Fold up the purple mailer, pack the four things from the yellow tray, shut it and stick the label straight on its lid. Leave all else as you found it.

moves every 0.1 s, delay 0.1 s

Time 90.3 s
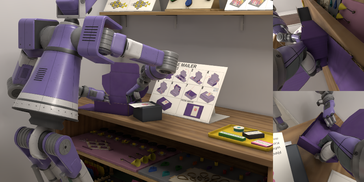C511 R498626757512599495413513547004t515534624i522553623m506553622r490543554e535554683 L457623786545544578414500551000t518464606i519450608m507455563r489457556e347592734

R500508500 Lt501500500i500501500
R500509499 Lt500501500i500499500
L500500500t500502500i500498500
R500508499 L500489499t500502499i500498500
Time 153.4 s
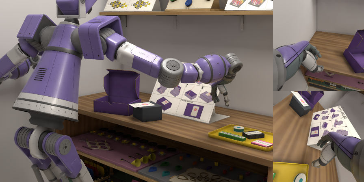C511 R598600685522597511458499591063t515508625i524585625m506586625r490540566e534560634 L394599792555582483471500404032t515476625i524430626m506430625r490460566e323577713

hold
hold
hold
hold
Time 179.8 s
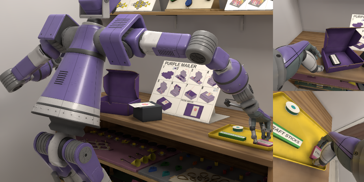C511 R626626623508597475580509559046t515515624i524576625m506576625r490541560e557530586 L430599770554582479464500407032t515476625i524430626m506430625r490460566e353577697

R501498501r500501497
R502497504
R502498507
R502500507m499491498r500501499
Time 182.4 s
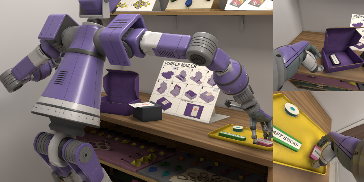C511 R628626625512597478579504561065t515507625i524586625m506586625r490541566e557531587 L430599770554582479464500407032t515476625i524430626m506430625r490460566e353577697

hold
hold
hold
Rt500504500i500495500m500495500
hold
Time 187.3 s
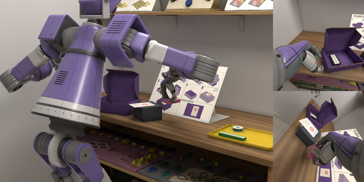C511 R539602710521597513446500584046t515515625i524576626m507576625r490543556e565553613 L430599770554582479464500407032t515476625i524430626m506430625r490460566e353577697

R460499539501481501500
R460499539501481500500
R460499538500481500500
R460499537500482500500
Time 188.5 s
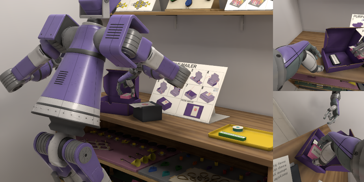C511 R485606752511597521410500544046t515515625i524576626m507576625r490543556e544568673 L430599770554582479464500407032t515476625i524430626m506430625r490460566e353577697

hold
hold
hold
R500500500
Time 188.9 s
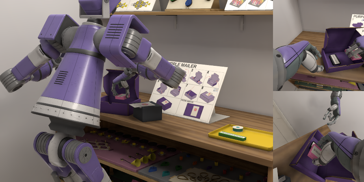C511 R480607755511597522410500545046t515515625i524576626m507576625r490543556e540569677 L430599770554582479464500407032t515476625i524430626m506430625r490460566e353577697

R500502500
R501511502
R502522505
R502530507
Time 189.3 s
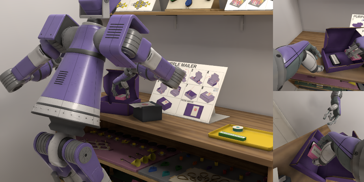C511 R480609755511597522411500545046t515515625i524576626m507576625r490543556e540570676 L430599770554582479464500407032t515476625i524430626m506430625r490460566e353577697

R502534506
R501531504
R501526501500501500500
R501517501
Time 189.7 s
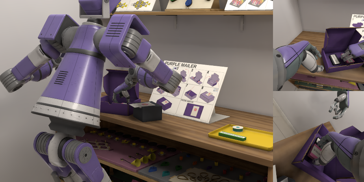C511 R481622757511597522410500545046t515515625i524576626m507576625r490543556e537575675 L430599770554582479464500407032t515476625i524430626m506430625r490460566e353577697

R500512500
R500505500
hold
hold
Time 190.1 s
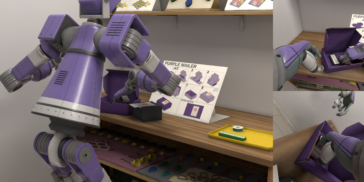C511 R481627758511597522411500545046t515515625i524576626m507576625r490543556e535577675 L430599770554582479464500407032t515476625i524430626m506430625r490460566e353577697

Rt501514498i499493499m499494499
Rt500505500i500498500m500498500
Rt500499500i500501500m500501500
Rt500499500i500501500
Rt500499500i500502500m500502500
Rt500499500i500503500m500503500
Rt500496500i500508500m500506500r500499501
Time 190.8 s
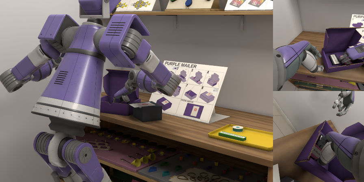C511 R481627757511597522411500545050t515512625i524577626m507578625r490543556e535577674 L430599770554582479464500407032t515476625i524430626m506430625r490460566e353577697

Ri500508500r500499505
Rt500499500i500508500r500499505
Rr500499506
Ri501504500r500499505
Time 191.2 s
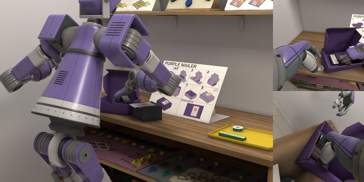C511 R481627757511597522411500545059t515509625i523583625m507583625r490541561e535577674 L430599770554582479464500407032t515476625i524430626m506430625r490460566e353577697

hold
R499499500t500501500
R499488499t500505500i500497500m500497500e505492503
R499473499t500509499i500494500m500496499r500500497e509487505
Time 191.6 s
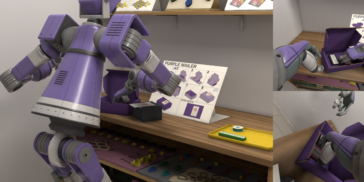C511 R481627757511597522411500545060t515510625i524586625m507583625r490540565e535577675 L430599770554582479464500407032t515476625i524430626m506430625r490460566e353577697

R499458496t500499500i500497500m500501500r500500501
R500454490t500496500
R515459485r500500502
R533472480i500501500
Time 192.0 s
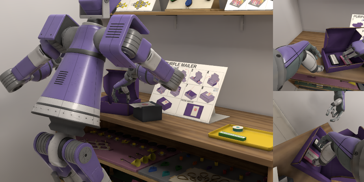C511 R481612755511597522411500545055t515512625i524582625m507583625r490540566e540571676 L430599770554582479464500407032t515476625i524430626m506430625r490460566e353577697

R546484478
R551490477
R550494475499503500500
R546496472499507500500
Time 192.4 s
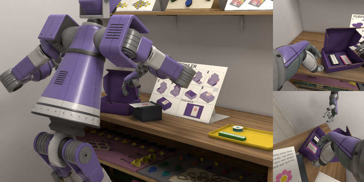C511 R498603746511597522411500545058t515511624i524583625m507583625r490540566e552566664 L430599770554582479464500407032t515476625i524430626m506430625r490460566e353577697

R541499469499513500500
R539500466500517500500
R535500465500519500500
R535501464500520500500e512488450
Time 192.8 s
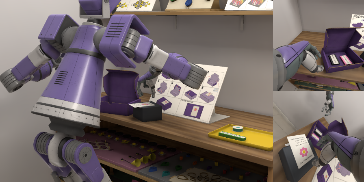C511 R516602734514597520420500559058t515511624i524583625m507583625r490540566e560564646 L430599770554582479464500407032t515476625i524430626m506430625r490460566e353577697

R534501465499520500500
R535501464499520500500
R535501465500520500500
R535501465500520500500
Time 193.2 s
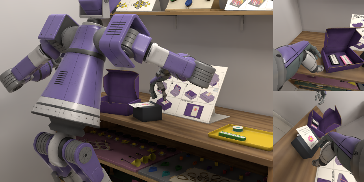C511 R531602718519597515441500580058t515511624i524583625m507583625r490540566e564559624 L430599770554582479464500407032t515476625i524430626m506430625r490460566e353577697

R536501464500520500500
R535501464499520500500
R534501464499520500500
R535500465500520499500
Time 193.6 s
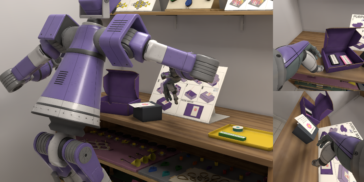C511 R546603703522597508466500594058t515511624i524583625m507583625r490540566e563550606 L430599770554582479464500407032t515476625i524430626m506430625r490460566e353577697

R536500464500520499500
R535501465500520500500
R535501465500519500500
R536501464500519500500
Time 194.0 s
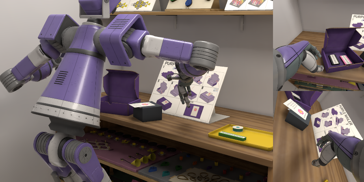C511 R560603688524597502495500600058t515511624i524583625m507583625r490540566e560536592 L430599770554582479464500407032t515476625i524430626m506430625r490460566e353577697

R535501465500520500500
R536501464499521500500
R535501465499520500500
R536500463500520500500e489482489
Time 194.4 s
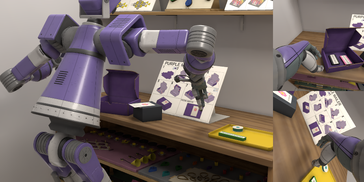C511 R575603673523597495523500597058t515511624i524583625m507583625r490540566e556523585 L430599770554582479464500407032t515476625i524430626m506430625r490460566e353577697

R535501464500520500500e490487490
R537500464500520499500e492490493
R535501465499520500500e494492494
R535502466500519500500
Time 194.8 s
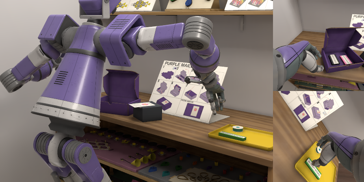C511 R590604658521597488550500587058t515511624i524583625m507583625r490540566e552517581 L430599770554582479464500407032t515476625i524430626m506430625r490460566e353577697

R528514472500516500500
R520524479500511499500
R511528489499506499500
R504526497
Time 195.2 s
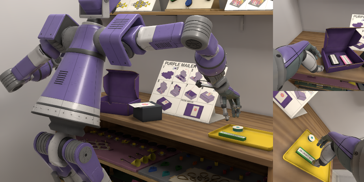C511 R602609645518597484569500573058t515511624i524583625m507583625r490540566e551517580 L430599770554582479464500407032t515476625i524430626m506430625r490460566e354577697

R500517500500500500500
hold
hold
hold
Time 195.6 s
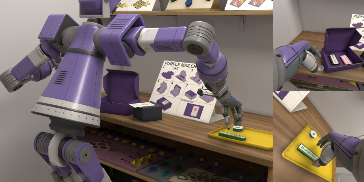C511 R603616645517597484570500572058t515511624i524583625m507584625r490540566e553522582 L430599770554582479464500407032t515476625i524430626m506430625r490460566e354577697

R497509499499503500500t500505500i500495500m500495500
R495518499499505500500
R496521499500504500500t500505500i500495500m500495500
R499519499t500504500i500495500m500495500
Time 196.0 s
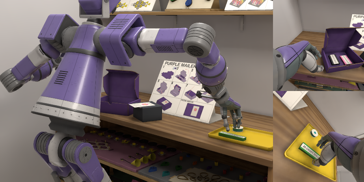C511 R602619644517597482572500569051t515514625i524580625m507580625r490540566e554524583 L430599770554582479464500407032t515476625i524430626m506430625r490460566e354577697

R500515500t500504500i500495500m500495500
R500511500t500504500i500495500m500495500
R500507500t500504500i500495500m500495500
R500504500t500504500i500495500m500495500
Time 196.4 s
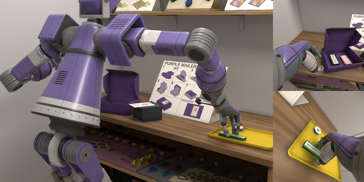C511 R602626644517597482573500568040t515519625i524574625m507574625r490540566e556528584 L430599770554582479464500407032t515476625i524430626m506430625r490460566e354577697

Rt500505500i500495500m500495500
Rt500505500i500495500m500495500
Rt500505500i500494500m500495500
Rt500501500i500494500m500499500
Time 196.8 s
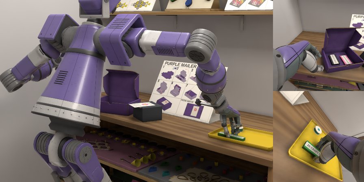C511 R602627644517597482573500568029t515524625i524568626m507568626r490540566e556528585 L430599770554582479464500407032t515476625i524430626m506430625r490460566e354577697

Rt500504499i500498499m500498499
Rt500511497i499496498m500495498r500500498
R499499500t501518495i499493497m499492497r500500497
R500486500t502518495i499491498m499491497r500500497
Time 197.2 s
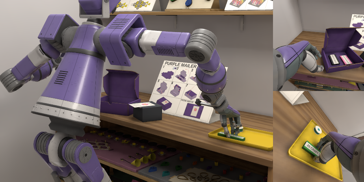C511 R602627644517597482573500568026t515525624i524566625m507566625r490540566e556528585 L430599770554582479464500407032t515476625i524430626m506430625r490460566e354577697

R500472500r500500497
R499460501t501515496i499492498m500492497r500500497
R497457503t501512498i499494499m500494498r500500497
R492461508500496500500t501513497i499493498r500500497
